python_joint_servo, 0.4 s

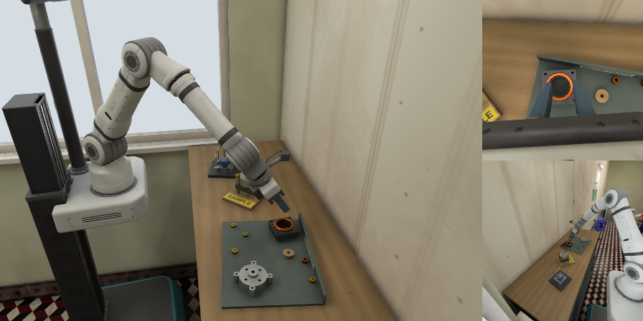R joints 46 32 99 45 35 97, 565 -385 130, 54 3 -84, 6 -100 0, 29. Torso joints 538. Camera 237 -1171 735, 22 85 -48, 97 -25 -1
arm.servo_j([0.796, 0.554, 1.722, 0.792, 0.618, 1.689])
arm.gripper.move(0.029)
torso.move(0.538)

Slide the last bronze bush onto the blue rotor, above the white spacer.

arm.servo_j([0.865, 0.742, 1.491, 0.764, 0.593, 1.792])
